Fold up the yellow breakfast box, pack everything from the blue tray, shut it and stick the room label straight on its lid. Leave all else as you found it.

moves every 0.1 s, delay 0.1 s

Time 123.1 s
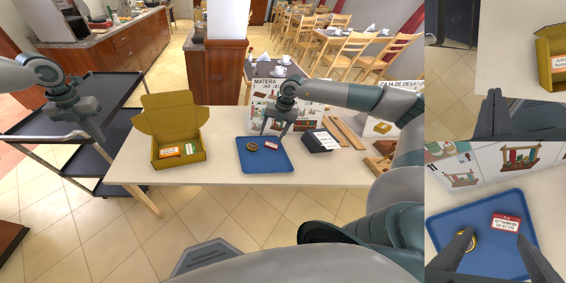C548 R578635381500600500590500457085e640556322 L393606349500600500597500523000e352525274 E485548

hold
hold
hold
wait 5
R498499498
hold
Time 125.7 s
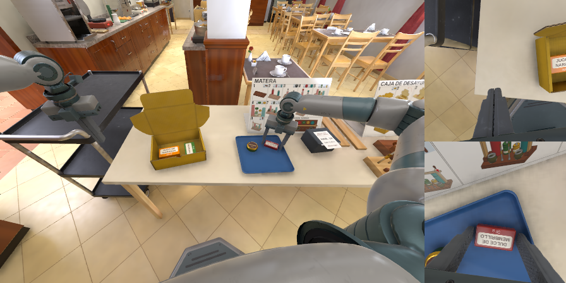C548 R582651380501600500589500454069e640560323 L393605349500600500597500523000e353525274 E485548

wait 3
R500488499
R498476499
R490460499500497500500
R478451498500493500500
R461455496500490500500
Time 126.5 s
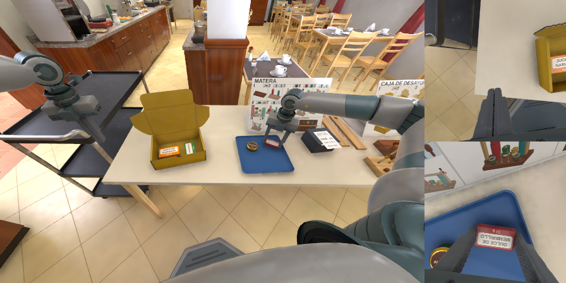C548 R580644380500600501589500455069e640557322 L393605349500600500597500523000e353525274 E485548

R446465494499489500500
R436477493499489500500e465494536
R430484493500489500500e460494539
R428488493500490500500e457495539
R428489493500490500500e453497539
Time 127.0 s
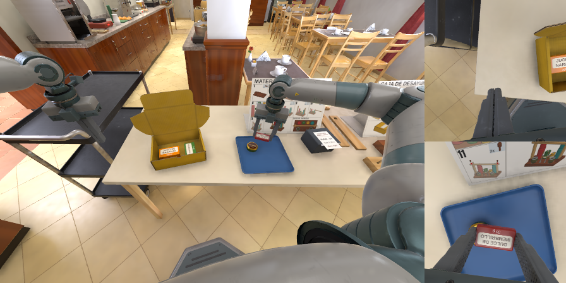C548 R559633379501600500595500469069e628555335 L393606349500600500597500523000e353526274 E485548

R428489493500490500500e450497538
R428489493500490500500e448498536
R428489493500489501500e443496535
R428489493500489501500
R429489493500489501500
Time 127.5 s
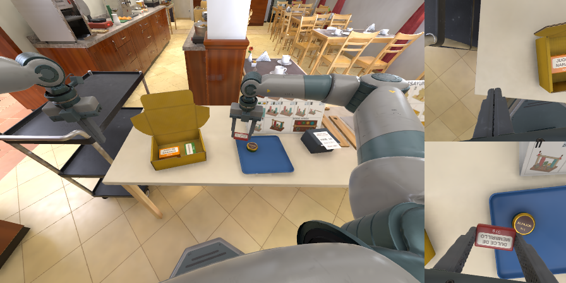C548 R531629376501600500598499482069e608554348 L393606349500600500597500523000e353525274 E485548

R429489492500490500500
R429491491500490500500
R428493489500490500500
R429496487501489501500
R429498485501489501500e434500515
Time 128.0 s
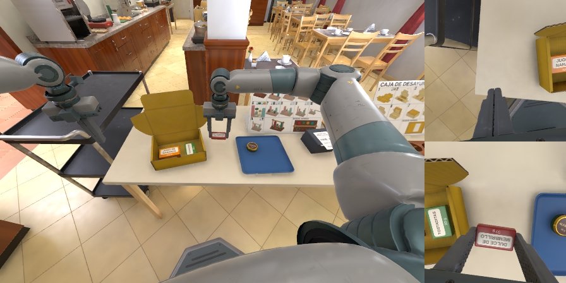C548 R504626373501600500600499496069e584553358 L393606349500600500597500523000e353525274 E485548

R430499484501489501500e433500511
R430500484500490501500e431501508
R430500484500490501500e431502505
R430501484500490501500
R429502485500490501500
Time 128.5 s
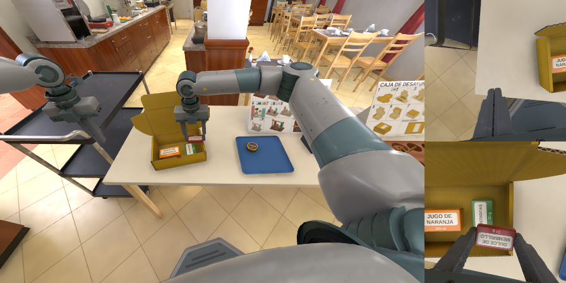C548 R476626368501600500599499510069e558553361 L393607349500600500597500523000e353525274 E485548

R431504488501490501500
R438506492501491501500
R449507496501492501500
R467505499
R483502500
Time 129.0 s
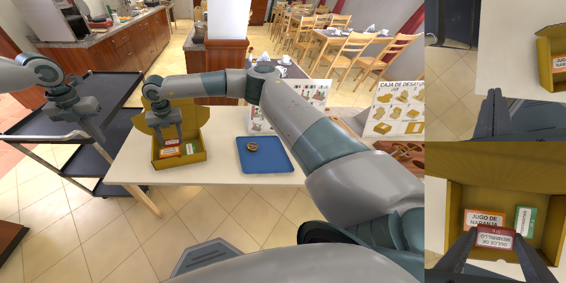C548 R452628364501600500597499522069e535555358 L393606349500600500597500523000e354525274 E485548

hold
hold
hold
hold
hold
hold
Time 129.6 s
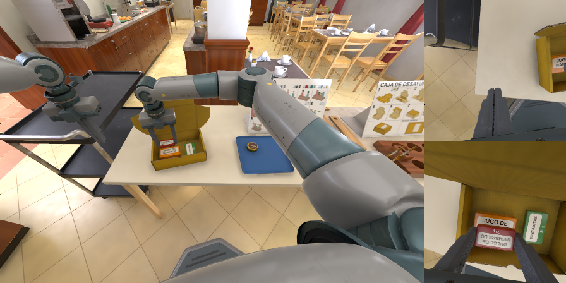C548 R449629365500600500597500524069e534555358 L393606349500600500597499523000e353525274 E485548

R502499499
R503499500
hold
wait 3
R502517499
R502533498
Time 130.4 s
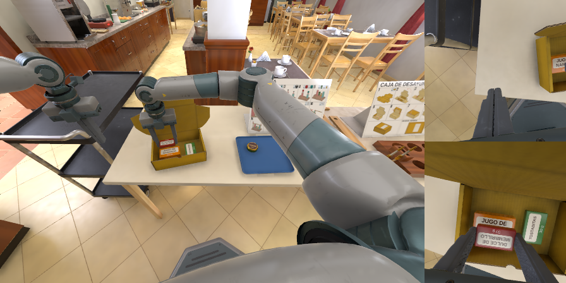C548 R449629365500600500597500524069e534556358 L393606349500600500597500523000e353525274 E485548

R502541498
R501536498
R501522499
R501512499500500500515
hold
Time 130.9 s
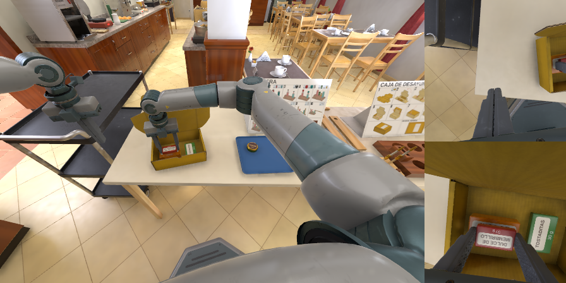C548 R449642364500600500597500524069e534563358 L393606349500600500597500523000e353525274 E485548

hold
hold
hold
hold
R501477499
R503456499500501500500
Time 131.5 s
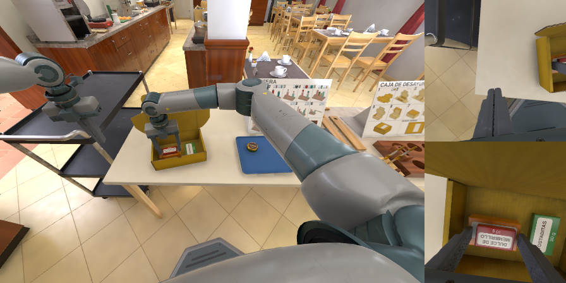C548 R449642364500600500597500524084e533563358 L393606349500600500597500523000e353525274 E485548

R515445499500505500500
R532449498500510500500
R550465502500514500500
R564479507500515500500
R571489511500515500500
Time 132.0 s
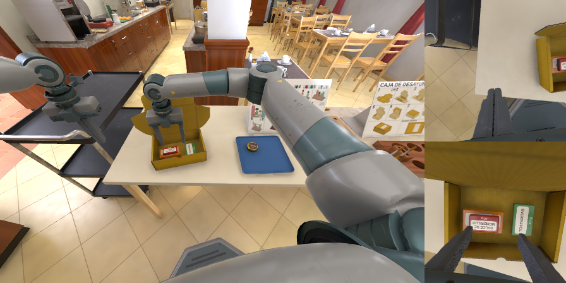C548 R461625365500600501599500512084e546553360 L393606349500600500597499523000e353525274 E485548

R574494513499515500500
R575495513499515500500
R575496513499515500500e568495495
R575497513500515499500e567496492
R575498512500515499500e566497488
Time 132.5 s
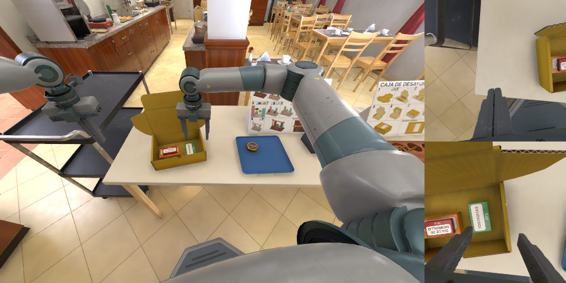C548 R490624371500600501600500491084e574551360 L393606349500600500597499523000e353525274 E485548

R575500511500515499500e566502485
R576504509500515500500e566504481
R576507507500515500500e564504478
R575510505500515500500
R575512503499515499500
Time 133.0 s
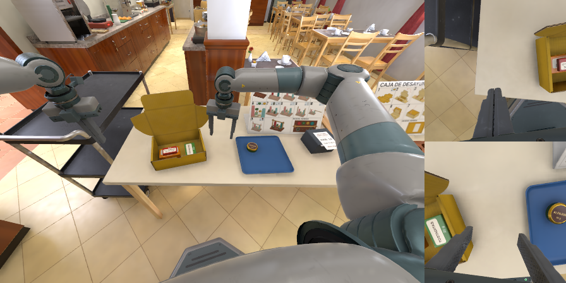C548 R518625375500600501596501472084e601552352 L393606349500600500597500523000e353525274 E485548

R575512503499515499500
R575514502499515499500
R573515502500514500500
R565516502500513500500
R553515502500511500500
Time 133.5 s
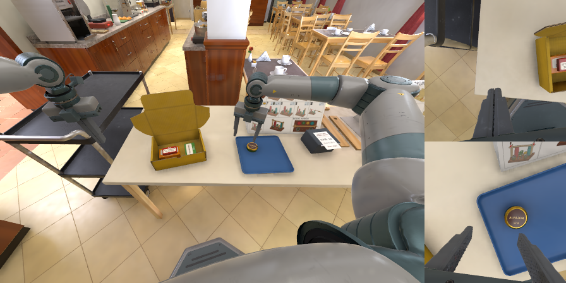C548 R546631376500600500589500454084e623555339 L393606349500600500597500523000e353525274 E485548

R534511501
R518506500500504499500
hold
hold
hold
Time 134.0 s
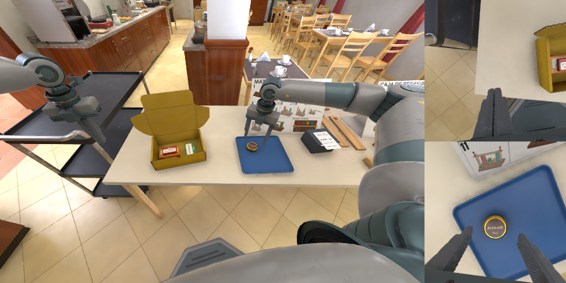C548 R555634376500600500585500448084e628557335 L393606349500600500597500523000e353525274 E485548

hold
hold
hold
R499499499
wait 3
R500515499e498502502
R500530499e496509503
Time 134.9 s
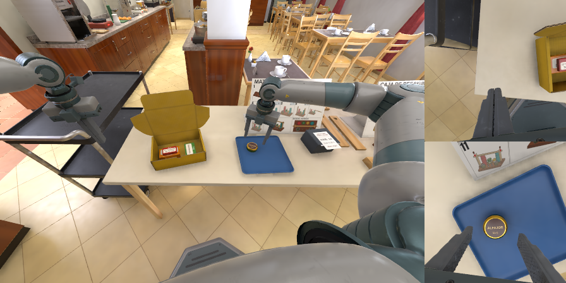C548 R555636376500600500585500448084e628557335 L393606349500600500597500523000e353525274 E485548

R500541499
R500541499
R500535499
R500527499
R500516499
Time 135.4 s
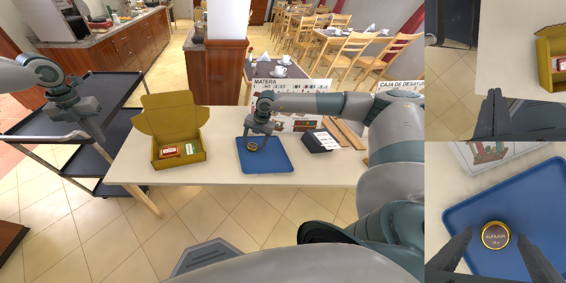C548 R555649376501600500585499448084e627562336 L393606349500600500597500523000e353525274 E485548

R500508499
hold
R500500499501500500467
hold
hold
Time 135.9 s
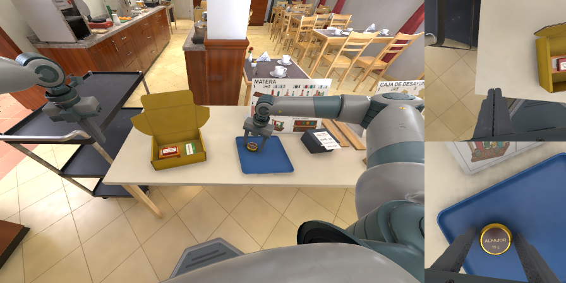C548 R555652376500600500585500448056e627563336 L393606349500600500597500523000e353525274 E485548

R500499499500500500500
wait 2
R500488499
R498476499500499500500
R489459499500494500500
R477449498500488500500
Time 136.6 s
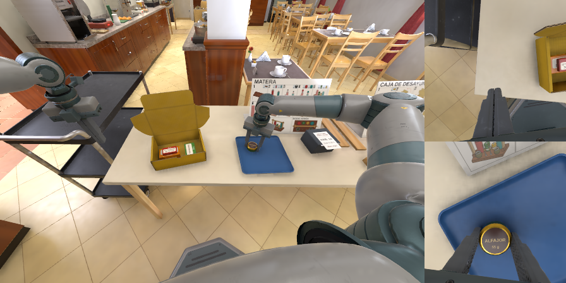C548 R554648376500600500586500448055e627561336 L393606349500600500597500523000e353525274 E485548

R459452497500483500500
R443461496500481500500e460484530
R433473495500481500500e449489535
R427479495500481500500e442491536
R426482495500481500500e437492535
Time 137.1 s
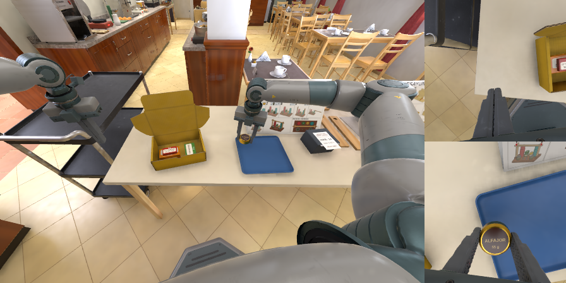C548 R537633376500600501595500468055e613556346 L393607349500600500597500523000e353526274 E485548

R425482494500481500500
R425484493500481501500
R425486492500481501500
R425491490500481501500
R425496489500481500500
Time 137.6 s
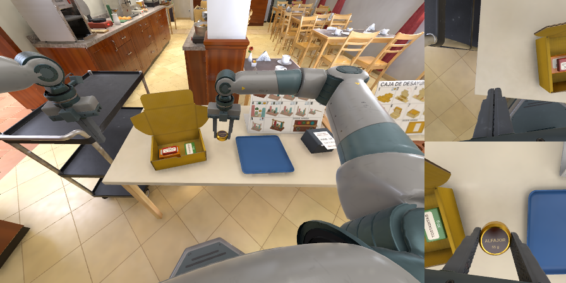C548 R508626374500600500600500493055e588553357 L393606349500600500597500523000e353525274 E485548

R424501490501481500500
R426504492501482501500e427502511
R433506496501484501500
R445507500500486501500
R465505501
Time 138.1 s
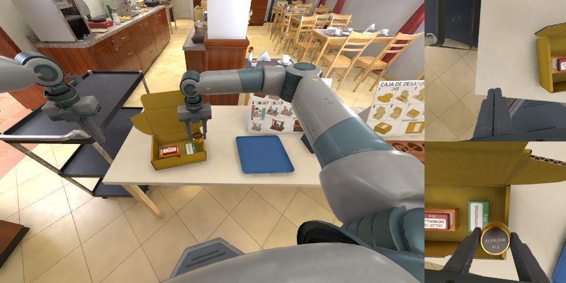C548 R480627371501600500598499517055e562553361 L393606349500600500597500523000e353525274 E485548

R482503501
R494500500501498501500
hold
R501499500
hold
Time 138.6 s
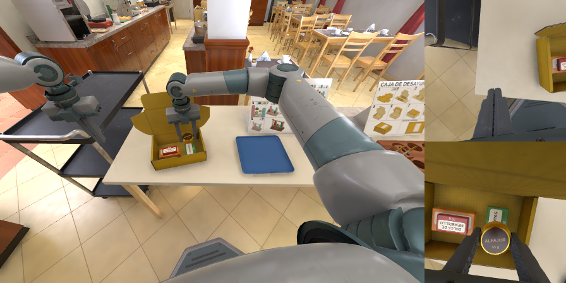C548 R473629371500600500597500524055e557554361 L393606349500600500597500523000e353525274 E485548

R501501500
R501513500
R501526499
R501538499
R501541499
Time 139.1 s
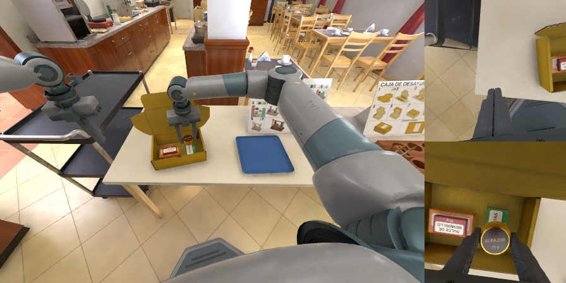C548 R472635372500600500597500524055e557558361 L393606349500600500597500523000e353525274 E485548

R501537499
R501528499
R501518499
R501509499500499500516
R501504499
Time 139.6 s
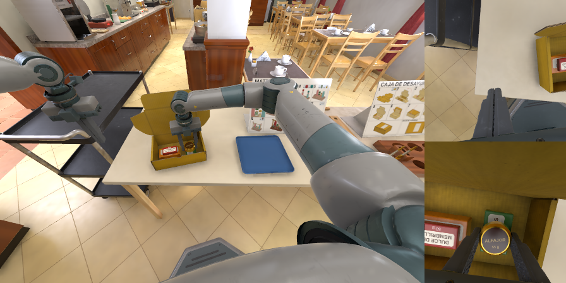C548 R473646371500600500597500524056e556564360 L393606349500600500597500523000e353525274 E485548

hold
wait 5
R502499500
hold
hold
R502484499
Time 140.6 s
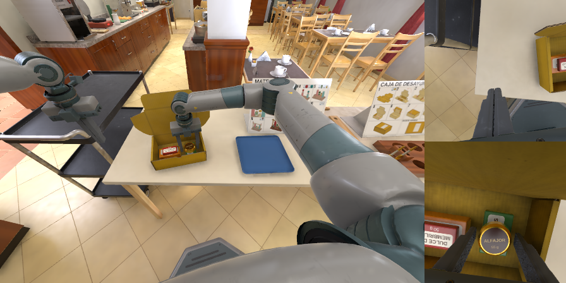C548 R473646372500600500597500525071e556565360 L393606349500600500597500523000e353525274 E485548

R501469499
R501455499
R503451498500500501490
R513449497499497503500
R526451496497493505491
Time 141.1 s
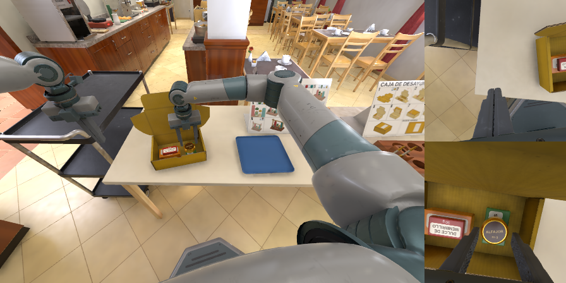C548 R474632371499600500597501525061e559557361 L393606349500600500597499523000e353525274 E485548

R542458499496491507500
R555467503496489508490 L503495501
R564475506496489508500 L506480509
R567479509496489508490e573498485 L510462518
R567480514495489507500e567497482 L514448526e514485515
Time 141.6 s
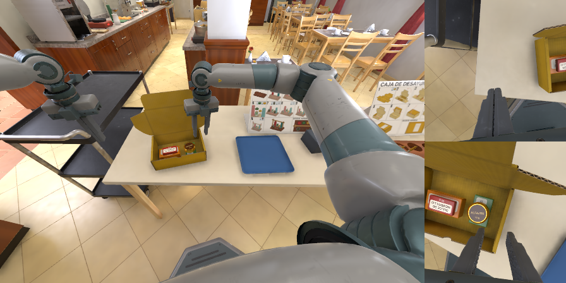C548 R493619373489599495592512538031e583553358 L394602351501600500597499523000e355524275 E485548

R564478520495489508490 L517442529e527474526
R557476530495489508500 L521443531e532473529
R548474539496489508489 L526445534
R532475550496489508500 L533450536
R516479557496488508490 L540457537
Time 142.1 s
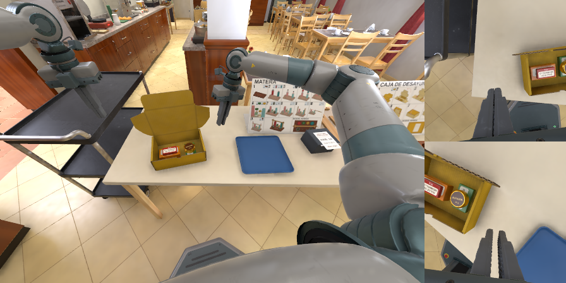C548 R514610385480597487583524550010e601552352 L402581363500600500597500523000e365514286 E485548

R496486561496488508500 L546466537
R482493559497489508500 L550472537e552487541
R481497543 L555479535e555490540
R487499524499496503500 L558484533e556493538
L561491529e556499538
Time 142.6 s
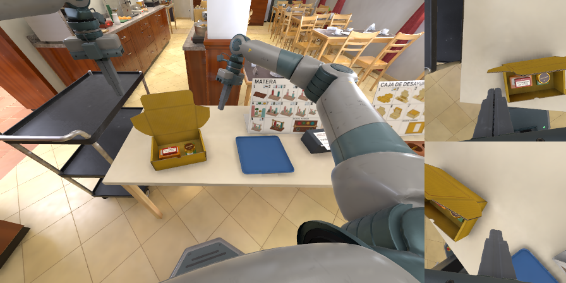C548 R511607404473594478574535558000e587553356 L421570378500600500597500523000e385508300 E485548

L564498527e555503535
L565504524e555507534
L564508523e555509531
L557508520e551510527
L547507516e544510522
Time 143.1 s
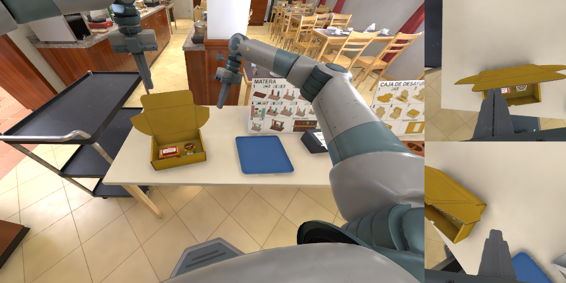C548 R510607405473594478573535559000e586553357 L446571388500600500597500523000e405509312 E485548

L531505509
L517502504
hold
hold
hold
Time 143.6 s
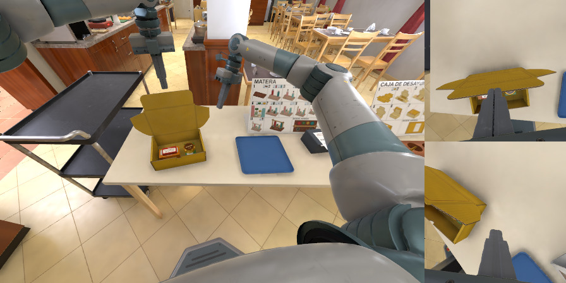C548 R510607405473594479573534559000e586553357 L454573391500600500597500523000e412511315 E485548

hold
L499499498
hold
R498499498
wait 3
R499498499
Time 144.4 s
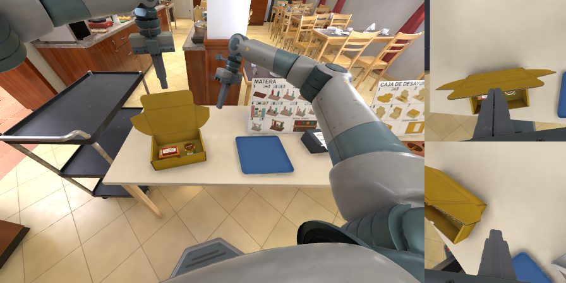C548 R510607405473594479573535559000e586553357 L454573391500600500597500523000e412511315 E485548

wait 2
L499507497
L499514495
L500518494
L500517494
L501514492
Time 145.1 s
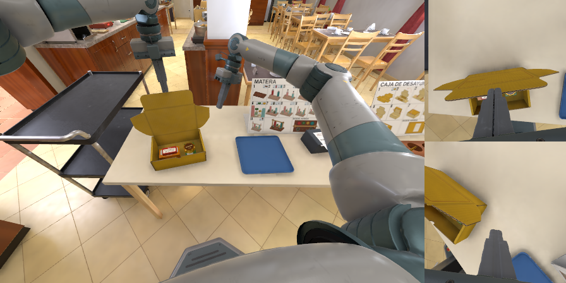C548 R510607405473594479573535559000e585553357 L454577390500600500597500523000e410512315 E485548

L502511488
L503514482
L505516476e486501494
L506521472e483501493
L506528469e483503494
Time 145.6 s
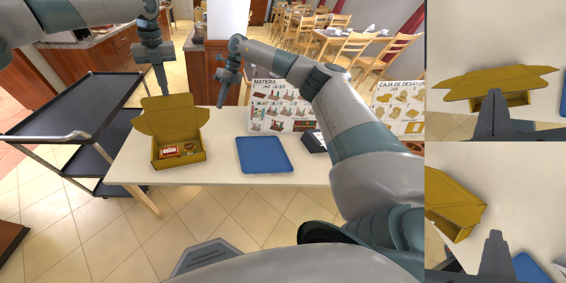C548 R509607406473594479573534559000e585553358 L455578384500600502597499523000e405510314 E485548

R499500500 L506537470e483508496
L505546474
L503555481
L502548487
L501540492
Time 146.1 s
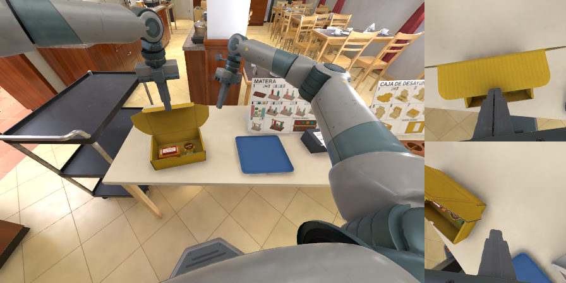C548 R509607405473594478573535558000e585552357 L457592374500600500597500523000e400513311 E485548

R500496496501500500500 L500537498
L497532507e503521510
L496527511500501499500e504519509
L500516493500503497500e492510500
L502507470500506495500e477502489
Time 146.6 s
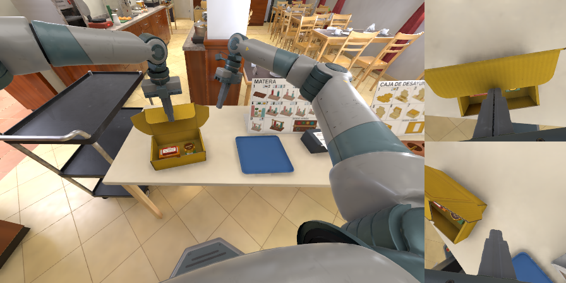C548 R509607405473594479573534559000e585552357 L457604376501600500597499522000e399520314 E485548

L488499458500509493500
L468496461501510492500
L448496470500510491500
L438497478500510491500e440516462
L434497483499510491500e444518461
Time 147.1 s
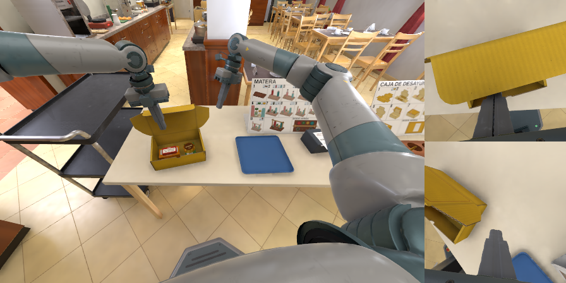C548 R509607405473594479573534559000e586552357 L446603363511599500599489510000e379522303 E485548

L434498486500511492500e450520462
L434498493500511492500e458523467
L434500501500511492500e467523473
R496499498 L436502513500510492500e479524485
R492499498 L440505523500510492500e491524498
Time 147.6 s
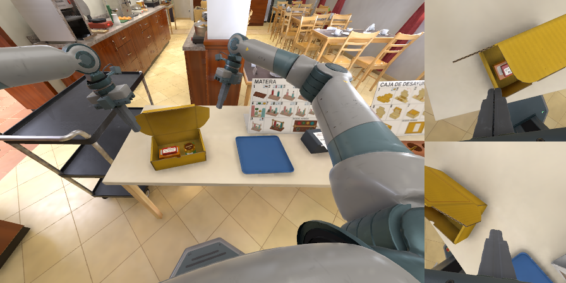C548 R509607405473594479573534559000e586553357 L420603362523597498597477496000e363530289 E485548

R489499497 L446507534500510492500e503526511
R487499497 L454509541500511492500e516526525
R487499497 L469510543500510493500e526524533
R488499497 L484510540501508494500e531520537
R492499497 L495507528e525515528
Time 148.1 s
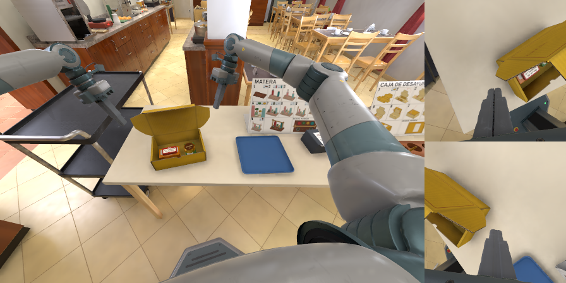C548 R505607405473594479573534559000e583552358 L404607376533594493593466483000e367539296 E485548

L500503516
L501501505501501500500
L501499501
hold
hold
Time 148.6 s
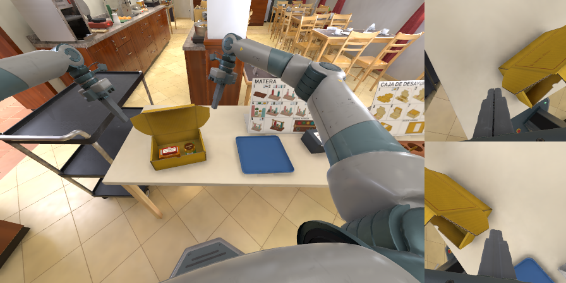C548 R503607404473594479573534559000e582552358 L403607380534594493592465481000e370540300 E485548

R500500499
L501499499
L502499499
R501500499 L502498499
hold
R501500499
